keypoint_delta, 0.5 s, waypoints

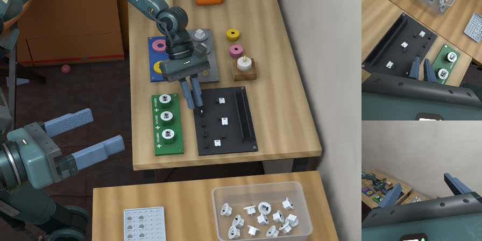R -139 666 578, 86 7 51, 50 -37 -78, 110. L 4 1086 1026, 24 82 -52, -90 -1 -43, 12. Base. Camera 1946, -2 75 67, 100 3 0

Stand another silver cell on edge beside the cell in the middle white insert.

R500500500 L540511511451500497457499475 B500500500
